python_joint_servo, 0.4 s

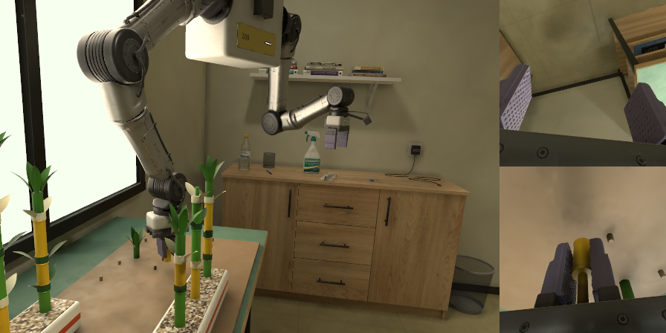R joints 27 56 -119 95 5 -35 118, 103 -375 59, 0 0 -100, -29 -96 0, 17. L joints -16 14 -3 133 14 -115 13, 273 264 309, 0 0 -100, 0 -100 0, 94. Torso joints 652. Base. Camera 758 -923 441, -58 79 -18, 80 60 4
right.servo_j([0.475, 0.984, -2.069, 1.656, 0.090, -0.605, 2.057])
right.gripper.move(0.017)
left.servo_j([-0.274, 0.249, -0.051, 2.314, 0.249, -2.008, 0.226])
left.gripper.move(0.094)
torso.move(0.652)
base.move(0.000, 0.000, 0.000)

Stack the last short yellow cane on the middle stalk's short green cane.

right.servo_j([0.621, 1.235, -2.135, 1.858, 0.156, -0.567, 1.901])
right.gripper.move(0.000)
left.servo_j([-0.274, 0.249, -0.051, 2.315, 0.249, -2.009, 0.226])
